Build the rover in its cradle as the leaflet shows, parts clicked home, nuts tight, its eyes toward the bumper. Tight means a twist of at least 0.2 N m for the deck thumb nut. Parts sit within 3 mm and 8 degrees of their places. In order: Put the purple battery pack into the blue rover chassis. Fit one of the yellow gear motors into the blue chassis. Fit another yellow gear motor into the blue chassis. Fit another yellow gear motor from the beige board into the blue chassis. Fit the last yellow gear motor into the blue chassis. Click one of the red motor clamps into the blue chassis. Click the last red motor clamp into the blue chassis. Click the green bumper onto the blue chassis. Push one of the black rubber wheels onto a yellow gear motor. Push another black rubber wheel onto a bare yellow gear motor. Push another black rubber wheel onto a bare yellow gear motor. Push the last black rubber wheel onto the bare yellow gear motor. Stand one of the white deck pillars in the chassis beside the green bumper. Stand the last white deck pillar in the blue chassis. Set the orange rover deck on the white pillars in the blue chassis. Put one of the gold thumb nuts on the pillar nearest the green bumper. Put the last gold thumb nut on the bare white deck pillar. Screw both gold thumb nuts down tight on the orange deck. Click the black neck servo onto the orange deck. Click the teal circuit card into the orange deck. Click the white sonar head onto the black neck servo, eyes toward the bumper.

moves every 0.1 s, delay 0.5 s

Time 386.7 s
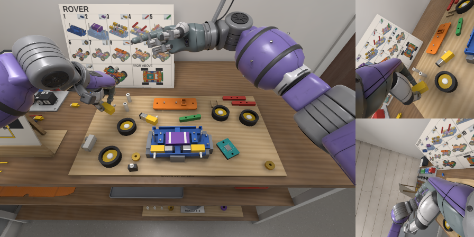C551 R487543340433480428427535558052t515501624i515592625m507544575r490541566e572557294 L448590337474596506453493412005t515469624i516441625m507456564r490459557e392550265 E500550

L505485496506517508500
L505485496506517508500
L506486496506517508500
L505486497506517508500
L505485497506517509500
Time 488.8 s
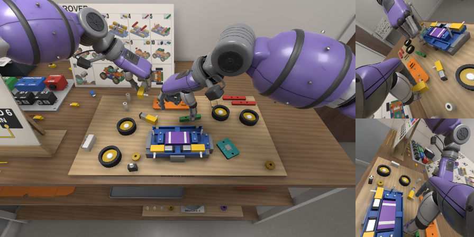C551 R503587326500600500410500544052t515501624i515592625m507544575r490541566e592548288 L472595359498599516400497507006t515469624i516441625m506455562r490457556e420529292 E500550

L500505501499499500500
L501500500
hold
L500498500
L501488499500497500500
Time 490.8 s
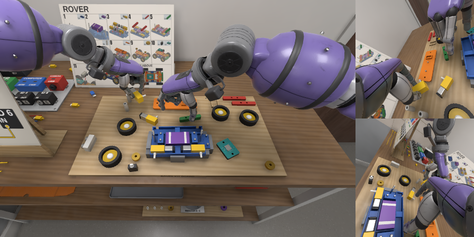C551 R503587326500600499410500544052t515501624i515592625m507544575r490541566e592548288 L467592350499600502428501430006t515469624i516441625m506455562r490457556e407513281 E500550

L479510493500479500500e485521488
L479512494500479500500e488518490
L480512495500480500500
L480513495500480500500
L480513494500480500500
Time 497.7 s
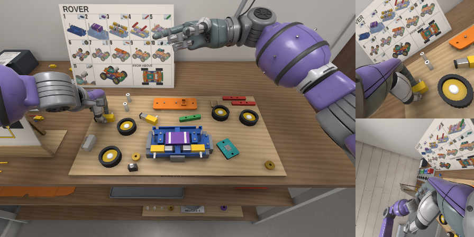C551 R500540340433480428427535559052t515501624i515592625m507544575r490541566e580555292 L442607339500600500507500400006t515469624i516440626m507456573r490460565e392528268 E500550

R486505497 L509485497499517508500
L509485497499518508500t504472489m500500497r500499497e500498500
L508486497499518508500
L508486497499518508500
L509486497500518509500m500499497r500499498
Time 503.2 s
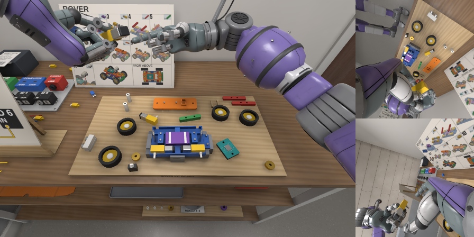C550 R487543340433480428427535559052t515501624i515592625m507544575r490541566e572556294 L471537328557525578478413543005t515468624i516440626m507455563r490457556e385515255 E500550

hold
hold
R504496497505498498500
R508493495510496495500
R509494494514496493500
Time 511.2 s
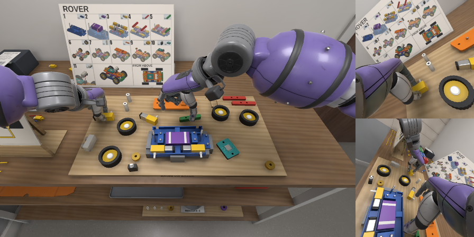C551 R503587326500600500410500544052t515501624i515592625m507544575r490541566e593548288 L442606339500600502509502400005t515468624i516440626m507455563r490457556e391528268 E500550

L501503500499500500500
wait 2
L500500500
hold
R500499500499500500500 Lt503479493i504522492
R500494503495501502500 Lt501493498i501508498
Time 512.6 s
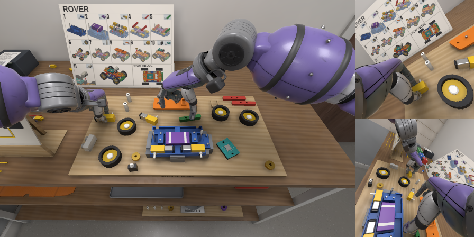C550 R503585327497600493411500546052t515501624i515592625m507544575r490541566e592547288 L442607339500600501509501400007t515469624i516439626m507455563r490457556e392528269 E500550

R500482506483505508500 L500493500t500501501i500498500m500501504r500501505
R500483506483505507500 L500491500m499501507r500501505
R500483505483504507500 L500490500499501500500m499500505r500501504e500493499
R501483505483505507500 L500491500i500499500m500500505r500501503e500491500
R501483505483505508500e495499503 L500491500e499493499
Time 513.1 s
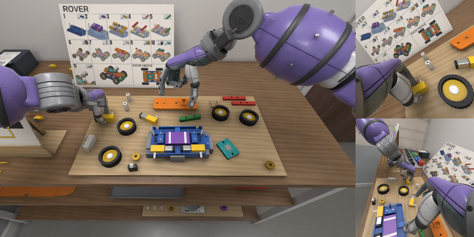C551 R502574330480590462416504554052t515501624i515592625m507544575r490541566e588546291 L442607339500600501509501400016t515475624i515432625m507455565r490458559e392528268 E500550

R501485505483505508500 L500493499t500501500r500500501
R500481506484505508500 L500492501500500499500i500501500r500500501
R500486505483505507500 Li500501500
R500483505483505507500 L500500500
R501484504483505507500
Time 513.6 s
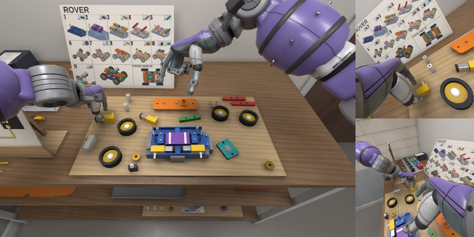C550 R502564332465571439420511559052t515501624i515592625m507544575r490541566e584546293 L442602339499600500508500400017t515475625i515430625m506457573r490460565e391524267 E500550

R500483504483505508500
R500484504483505508500
R500484504483505508500
R500485504483505507500
R500484504483505508500
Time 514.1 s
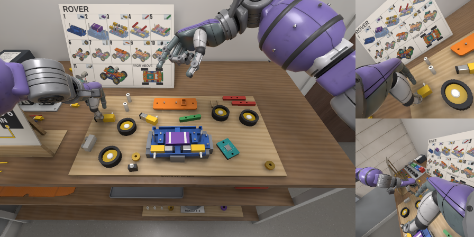C551 R501554334451544425423518561052t515501624i515592625m507544575r490541566e581547294 L442600339500600500508500400017t515476625i515431625m507457574r490460566e391525267 E500550

R500484504483505508500
R499488504484505508500e502506499
R499492506484504507500
R499499507485504506500
R498504507489503505500e493515497
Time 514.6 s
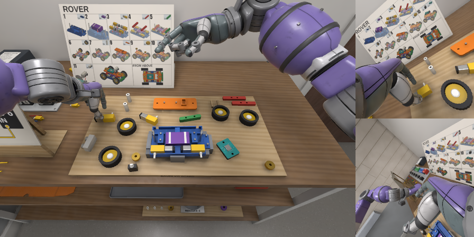C551 R501545336440513421426527561052t515501624i515592625m507544575r490541566e580550294 L442600339500600500508500400017t515476625i515431625m507457574r490460566e391525267 E500550

R499505505494502503500
R499502502
hold
hold
L500507500
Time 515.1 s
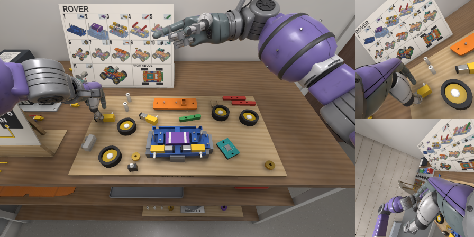C551 R500539339434484427427535559052t515501624i515592625m507544575r490541566e580555292 L442600339500600500508500400017t515476625i515431625m507457574r490460566e391524267 E500550

L500514500t500496500i500503500
L501518500t500494500i500505500
L501515500t500494500
L500509500t500495500i500505500
Lt500495500i500505500
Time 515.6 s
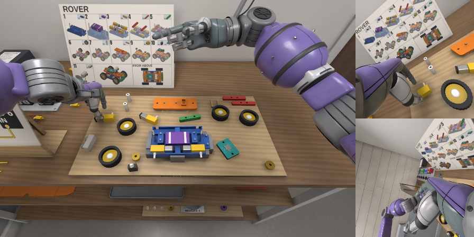C550 R500540340433480428427535558052t515501624i515592625m507544575r490541566e579556292 L442601339500600500508500400017t515476625i515431625m507457574r490460566e391525267 E500550

Lt500495500i500505500
Lt500498499i500502499
Lt501489496i502511496m500500499r500500498
Lt502478492i504521492m500500497r500500497
R498500500 L500499500500500501500t503472488i505527488
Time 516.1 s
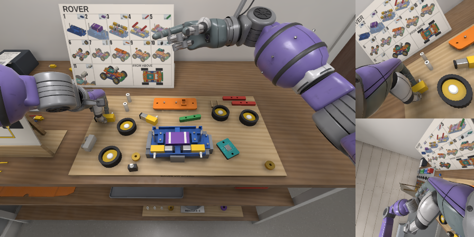C551 R500540340433480428427535558052t515501624i515592625m507544575r490541566e579556292 L442607339500600500508500400007t515469625i515437626m507457574r490460566e392528268 E500550

R486501502 L502490499500503502500m500500497r500500497
R473503504 L504481499500507503500m500500497r500500497
R468505501 L505479499499512505500m500500497
R474506497 L507483498499515507500m500500497r500500497e502486502
R486505496e496503500 L509485497499518508500e503485502
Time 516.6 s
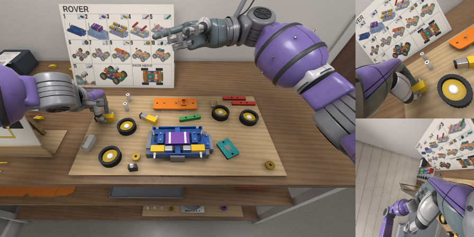C551 R500540340433480428427535558052t515501624i515592625m507544575r490541566e579556292 L442607339500600500508500400004t515467624i516439625m507456572r490460564e392528268 E500550

R496502499e499502500 L509486497499518509500t504474489m500500497r500499497e503488502
Re501501499 L509486497499518509500e501495500
L509485497499518508500e501496500
L508486497499518508500m500499497r500499498e501493500
L508486497500518509500e502492501
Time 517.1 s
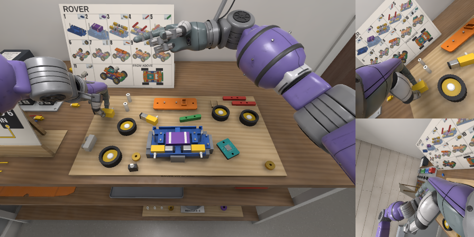C551 R488542340434480428427535558052t515501624i515592625m507544575r490541566e572557294 L444599338491600500489499401004t515466624i516439625m507456568r490460560e392524268 E500550

L508485497502518509500e502490500
L507486496503517508500
L506485497504517508500
L506485496505517508500
L506485496505517508500
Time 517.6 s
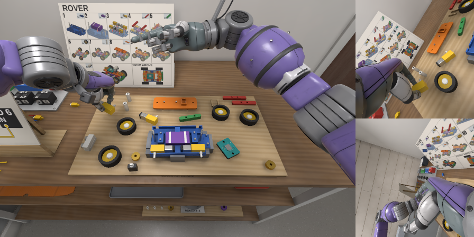C550 R487542340433481428427535558052t515501624i515592625m507544575r490541566e571557294 L448590337475597505455493411004t515466624i516439625m507455563r490458556e393518268 E500550

L506485496506517508500e495503494
L505486496506517508500
L504486497506517509500
L505485497506517509500
L506486496506516508500
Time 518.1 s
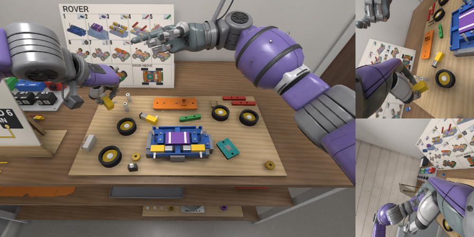C551 R487542340433480428427535558052t515501624i515592625m507544575r490541566e571557294 L451582336465591522431491428004t515466624i516439625m507455563r490458556e392515267 E500550

L505486496506517508500
L504485497506517508500e495503493
L505485497506517508500e495502493
L504486496506517508500
L504486496506517508500
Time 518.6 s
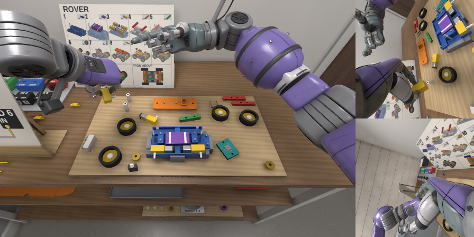C551 R487543340433480428427535558052t515501624i515592625m507544575r490541566e571557294 L454575334462581544414485451004t515466624i516439625m507455563r490458556e390514264 E500550

L504487497506516508500
L503492499504510505500
L501497500
hold
hold
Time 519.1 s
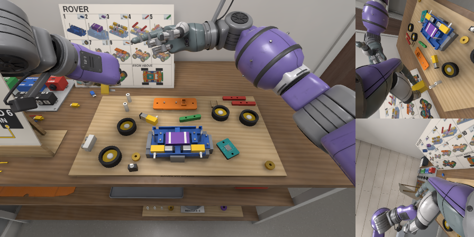C551 R487543340433480428427535558052t515501624i515592625m507544575r490541566e571557294 L456567333467570563406476477004t515466624i516439625m507455563r490458556e388514260 E500550

L501494498502507504500t505474489r499499500
L503488497504514507500
L504486496506517508500e496505494
L504486497506517508500e496507495
L503486497506517508500
L503485498506517508500
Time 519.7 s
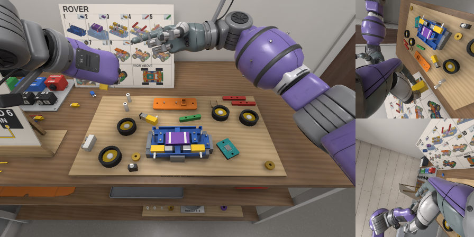C551 R487543340433480428427535558052t515501624i515592625m507544575r490541566e571557294 L457564333470566569405472486004t515466624i516439625m507455563r490458556e388514258 E500550

L504485498506517508500
L504486498506517508500
L503486498506517509500e498504498
L503486498506517509500e498503498
L503486498506517508500
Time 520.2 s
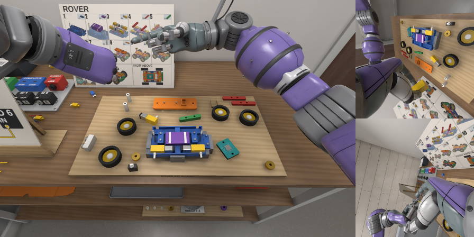C551 R487543340433480428427535558052t515501624i515592625m507544575r490541566e571557294 L460556332485554582410458511004t517466624i516439625m507455563r489457556e386515255 E500550

L503484498507517508500
L503485498506517509500
L503486498506518509500
L504485499506518508500
L503485499506517508500
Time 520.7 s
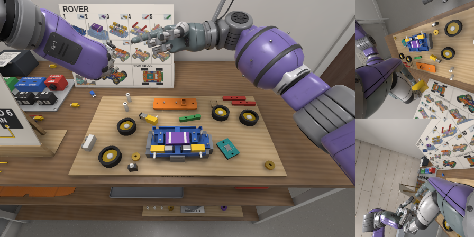C551 R487542340433480428427535558052t515501624i515592625m507544575r490541566e571557294 L462548331504544590424443531004t517466624i516439625m507455563r489457556e385515254 E500550

L503486499507517508500
L504489499507517508500
L506493498507517507500e502496502
L507497498508516506500
L508502497510516505500
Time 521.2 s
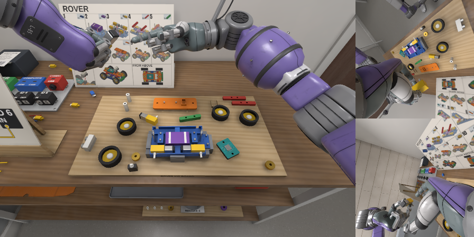C551 R487542340433480428427535558052t515501624i515592625m507544575r490541566e571557294 L465540330526536589445429545004t517466624i516439625m507455563r489457556e385514254 E500550

L509506497510516505500
L509508497510516504500t502474489
L511509498510515503500
L513509505507511502500
L515507511504506502500
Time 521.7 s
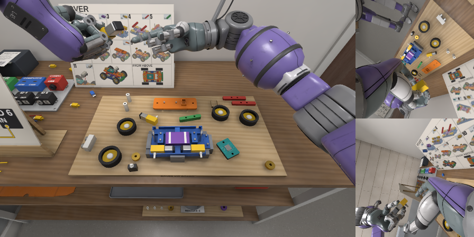C551 R487542340433480428427535558052t515501624i515592625m507544575r490541566e571557294 L469536329548529583470417547004t517466624i516439625m507455563r489457556e386513254 E500550

L510504509
hold
L500500500
hold
R501500499
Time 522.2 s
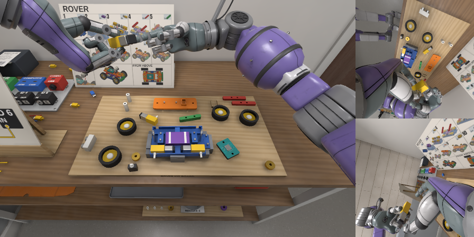C550 R487542340433480428427535558052t515501624i515592625m507544575r490541566e571557294 L475540329566520572486409539004t516466624i516439625m507455563r489457556e387516258 E500550

R504496497505499498500
R507493495510497495500
R508494493515496494500
R508500493517495493500
R507506495517495492500
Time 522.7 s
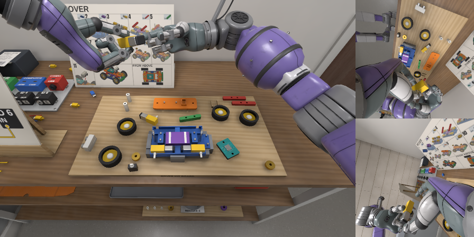C550 R487542340433480428427535558052t515501624i515592625m507544575r490541566e571557294 L477540331566520572487408538004t516466624i516439625m507455563r489457556e388515259 E500550

R505510496517495492500 L500499501499499500500
R504513496517495492500 L499495506496496499500
R503515495517494492500 L499491511492492497500e507488507
R503516496517495492500 L499491515489488496500e509488510
R503516496518495492500 L499495515488486496500e510489511
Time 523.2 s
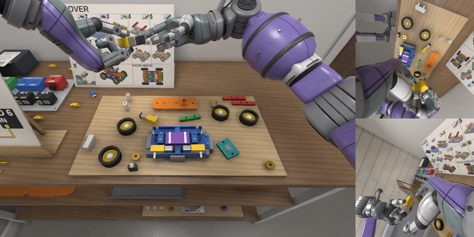C550 R491542337437503422426529561052t515501624i515592625m507544575r490541566e574551295 L477540331566520572487409538004t516466624i516439625m507455563r489457556e388515259 E500550

R504516496517495492500 L499503513487486497500
R504515496517495493500 L499509511487486497500
R503516495517495493500e509495498 L499516509487486496500
R503516494517495492500 L500520508488486496500
R503516495517495492500 L500521507488486496500
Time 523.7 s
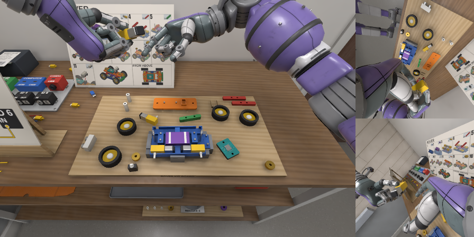C550 R493550335446533422424521562052t515501624i515592625m507544575r490541566e575549296 L476538335559525576479413545004t516466624i516439625m507455563r489457556e390512262 E500550

R503516495517495492500 L500521507487486496500
R503517495517495492500 L500522508487486496500
R504516494517495492500 L500522508487486496500
R503516494517495493500 L500521508487486496500e509499510
R503517494518495493500 L500521508487486496500
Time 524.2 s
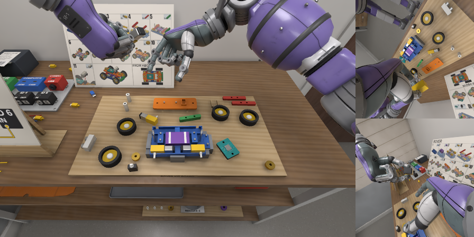C551 R496559333459562433421513560052t515501624i515592625m507544575r490541566e579547295 L475544341541541581460428556004t516466624i516439625m507455563r489457556e394510267 E500550

R503518493517495492500 L500521508488486496500
R504517493517495492500 L500522508487486496500
R504517493517495492500 L500521508487486496500
R505517492517495492500 L500521509487486497500
R505517492517495492500e511499494 L499522509487486497500
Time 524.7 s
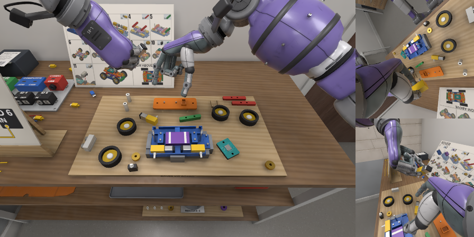C551 R498570330476586455417505555052t515501624i515592625m507544575r490541566e585547292 L475557345523559577439447559004t516466624i516439625m507455563r489457556e399511274 E500550

R505517493516495493500e510499494 L499521509488486496500
R504518494513496495500 L499521509488486496500
R502518495508498497500 L500522509487486496500
R501513498504499498500 L500522509487486496500
L499522509487486496500e511509511
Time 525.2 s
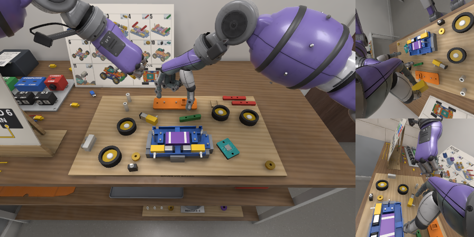C551 R501578328491598480413502549052t515501624i515592625m507544575r490541566e589547290 L474568349510574567423463552004t516466624i516439625m507455563r489457556e403514278 E500550

L498522510487486496500e512510510
L499521510488486496500e513511511
L499521510488486496500
L498521511488486496500
L498522512487486496500
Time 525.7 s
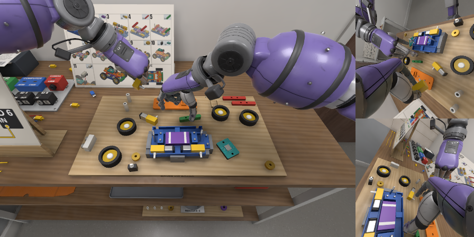C551 R503587326500600500410500544052t515501624i515592625m507544575r490541566e592549288 L473581353501588547408482536004t516466624i516439625m507455563r489457556e409520285 E500550

L499520513488486496500
L498520513488487497500
L497520512488487497500
L498521509491490497500
L499521506494493498500
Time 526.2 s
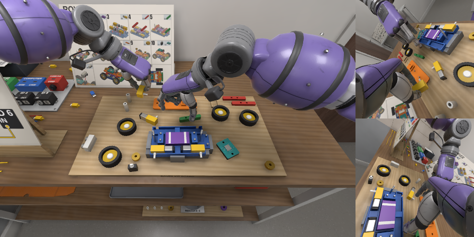C550 R503587326500600500410500544052t515501624i515592625m507544575r490541566e592549288 L472592357498596527402493517004t516466624i516439625m507455563r489457556e415525290 E500550

L500514503
hold
hold
L499500500
L499500500500499500500
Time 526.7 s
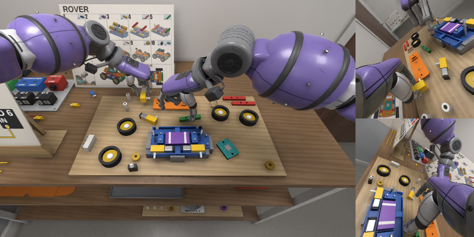C551 R503587326500600500410500544052t515501624i515592625m507544575r490541566e592549288 L471604363501600505400501493004t516466624i516439625m507455563r489457556e426537295 E500550

hold
hold
L502489499500497500500
L504478497500493500500
L507475493500487500500
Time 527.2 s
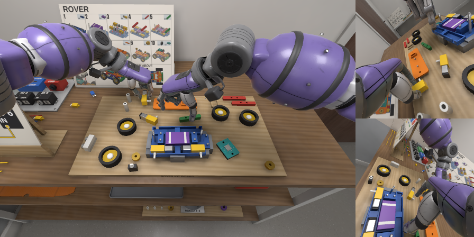C550 R503587326500600500410500544052t515501624i515592625m507544575r490541566e592549288 L471606363501600504400502492004t516466624i516439625m507455563r489457556e427538295 E500550

L509480490500482500500e478472490
L507484488500480500500e479470488
L502486487500480499500e480470486
L495490486500480499500
L489493486500481500500
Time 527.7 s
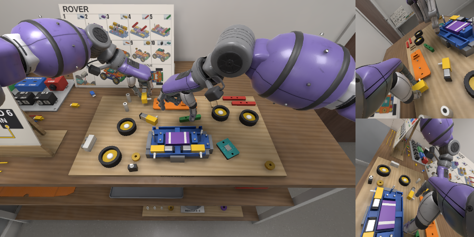C551 R503587326500600500410500544052t515501624i515592625m507544575r490541566e592549288 L472600362501600504401501484004t516466624i516439625m507455563r489457556e421532293 E500550

L485495485500481500500e484477484
L482496485499480500500e484480483
L481498485499480500500e486483484
L481498485500479500500e488482484
L481500485500479500500e487490485
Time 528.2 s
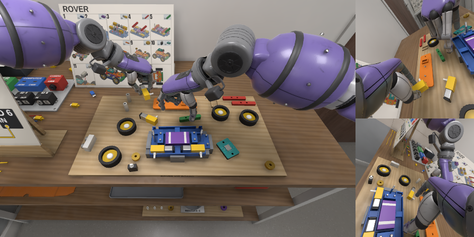C551 R503587326500600500410500544052t515501624i515592625m507544575r490541566e592549288 L473593356500600504413502450004t516466624i516439625m507455563r489457556e412517287 E500550

L481502487500480500500t502475490i504527488e482505485
L481505490500480500500e477518484
L480507492500479500500e479525486
L480509494500480500500e481528487
L479512494500480500500e485527489
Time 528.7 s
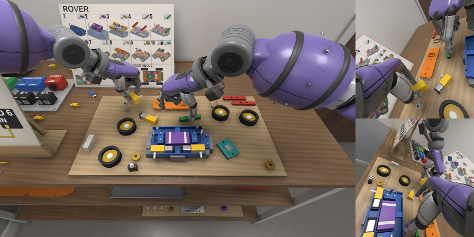C551 R503587326500600500410500544052t515501624i515592625m507544575r490541566e592549288 L464592348499600504436502423004t516466624i516439625m507455563r489457556e404508278 E500550

L479512495500480500500e489519492
L479514494500479500500e494514493
L480512495500480500500
L481514494500481500500
L486516495500485501500
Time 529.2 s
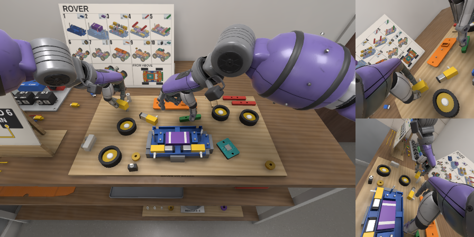C551 R503587326500600500410500544052t515501624i515592625m507544575r490541566e592549288 L455595343498600503464502407004t516466624i517439625m507455563r489457556e396518272 E500550

L490516497500490501500
L495511499
hold
R500500499 L500501500500500500500
L500500500
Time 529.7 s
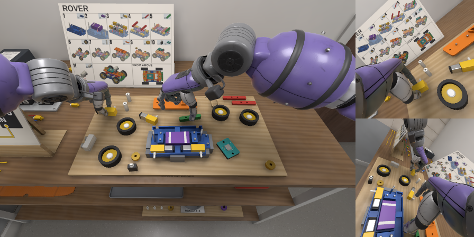C551 R503587326500600500410500544052t515501624i515592625m507544575r490541566e592549288 L444601340497600502500502400004t516466624i517439625m507455563r489457556e392525268 E500550

hold
L500501500500498500500t504475490
L501503500500497500500
L501504500500497500500
L501503500500497500500
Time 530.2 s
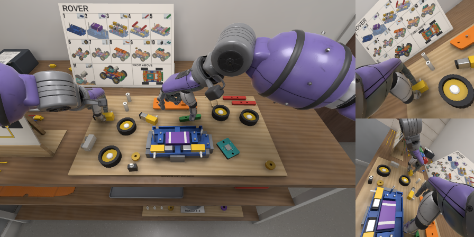C550 R503587326500600500410500544052t515501624i515592625m507544575r490541566e592549288 L441605339497600502509502400004t516466624i517439625m507455563r489457556e392527269 E500550

hold
hold
hold
R500494503495501502500 Lt501487496i501514495
R500488505489503505500 Lt500499500i500501500
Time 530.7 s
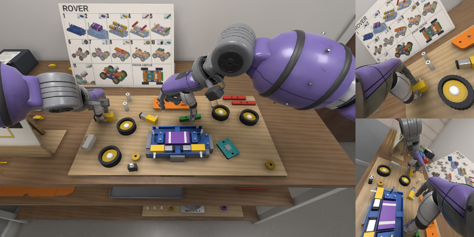C551 R503587326500600500410500544052t515501624i515592625m507544575r490541566e592549288 L442606339497600501512502401004t516467624i517439625m507455563r489457556e392528269 E500550

R500484507485505507500 Lt500501500i500499500
R500483508484505507500 Lt500501500i500498500
R500481508483505507500 Lt500502500i500498500
R500482507483505508500 L500499500t500502500i500498500
R500482507483505508500e494496504 L500498500t500506500i500495500m500501504r500501504
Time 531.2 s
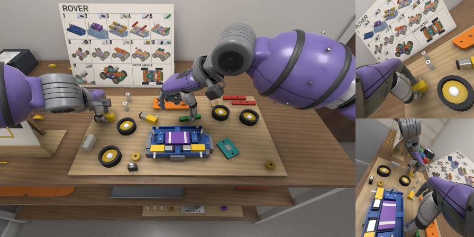C550 R503586326499600497410500544052t515501624i515592625m507544575r490541566e592549288 L442607339497600501514502401005t516467624i517439625m507455563r489457556e393528270 E500550

R501482507483505508500 L500496500i499496500m500502507r500501505
R501482506483505508500 L500494500500501499500t499504500m499501509r501501505
R500483505483505507500 L500492500499502499500t499501500r501501505
R500483505483504507500 L500490500499502498500i499500500m500499504r500501505
R501483506484505508500 L500489500499502498500t500501500i499499500m500500502r500501504
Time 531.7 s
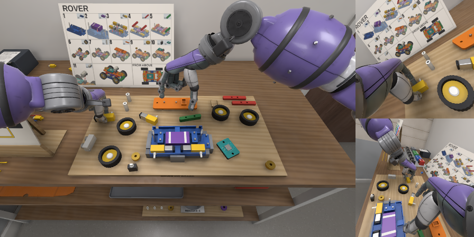C551 R502576329483593467415503552052t515501624i515592625m507544575r490541566e589547290 L442606339497600501514502401010t516470624i517435625m507455563r489457556e393528270 E500550

R501484506483505508500 L500490500499502498500t500501500m500500502
R501483505483505507500 L500492501
R500483505483505507500 L500495501500501499500
R500483505484505507500 L500498500500501500500
R500484505483505508500 Le501496501
